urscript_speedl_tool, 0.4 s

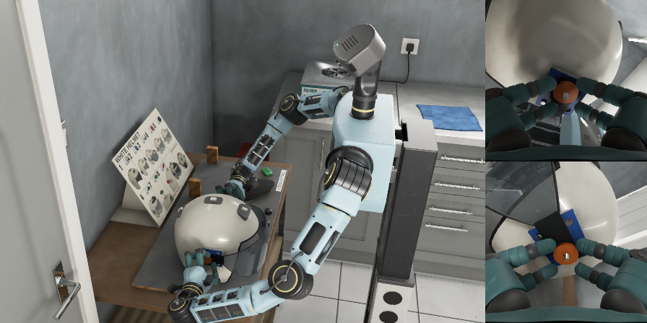R -44 1049 1427, -23 0 -97, -41 -91 10, 21, tips 19 -19 109, 19 18 109, -19 19 109, -19 -19 109. L -97 1049 1182, 22 0 98, -42 -90 9, 21, tips 19 19 109, 19 -19 109, -19 -18 109, -19 19 109. Base. Camera 1189, 0 52 85, 100 -1 0

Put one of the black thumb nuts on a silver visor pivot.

speedl(in_tool([0.005, 0.002, -0.072, 0.10, 0.06, -0.24]), a=5) # right
rq_move(208) # right
set_thumb([0.000, 0.000, 0.000]) # right
set_index([0.000, 0.000, 0.000]) # right
set_middle([0.000, 0.000, 0.000]) # right
set_ring([0.000, 0.000, 0.000]) # right
speedl(in_tool([-0.013, 0.041, -0.049, 0.23, -0.10, -0.14]), a=5) # left
rq_move(207) # left
set_thumb([0.000, 0.000, 0.000]) # left
set_index([0.000, 0.000, 0.000]) # left
set_middle([0.000, 0.000, 0.000]) # left
set_ring([0.000, 0.000, 0.000]) # left
set_base([0.000, 0.000, 0.000])
